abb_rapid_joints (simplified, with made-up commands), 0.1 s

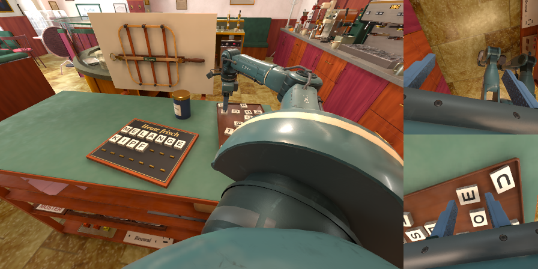R joints 60 86 -55 64 -94 94 -50, 358 -669 50, 0 1 -100, 45 -89 0, 46. L joints 4 111 16 124 119 -94 37, 309 349 190, 0 0 -100, 0 -100 0, 110. Torso joints 265. Base. Head -55 40. Camera 78 -70 412, 44 -63 -64, -82 -57 0
T_ROB_R: MoveAbsJ [60.0,86.0,-55.1,64.2,-93.5,93.5,-49.6], v10, fine, tool0;
T_ROB_R: g_MoveTo 46.1;
T_ROB_L: MoveAbsJ [4.0,111.2,16.2,123.9,118.8,-94.0,37.3], v10, fine, tool0;
T_ROB_L: g_MoveTo 110.0;
Set_torso [265.2];
Set_base [0.0,0.0,0.0];
Set_head [-55.1,40.0];

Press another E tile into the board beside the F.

T_ROB_R: MoveAbsJ [59.9,86.1,-55.1,64.4,-93.6,93.5,-49.3], v10, fine, tool0;
Set_base [0.1,0.0,0.0];
